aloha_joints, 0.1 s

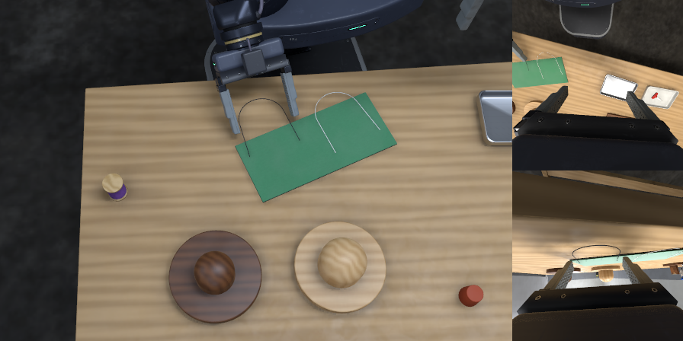R joints 5 4 7 149 -160 29 144, 407 -199 873, 80 8 -59, -10 99 0, 93. L joints -31 16 -5 77 -17 96 25, 424 134 1076, 0 0 -100, 0 100 0, 110. Torso joints 396. Camera 835 -328 1716, -37 10 -92, 23 97 1
[-0.537, 0.286, -0.091, 1.337, -0.291, 1.672, 0.440, 1.00, 0.092, 0.075, 0.128, 2.596, -2.798, 0.498, 2.505, 0.84, 0.396]

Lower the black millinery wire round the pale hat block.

[-0.536, 0.287, -0.092, 1.336, -0.290, 1.672, 0.439, 1.00, 0.099, 0.091, 0.128, 2.600, -2.826, 0.518, 2.523, 0.84, 0.396]
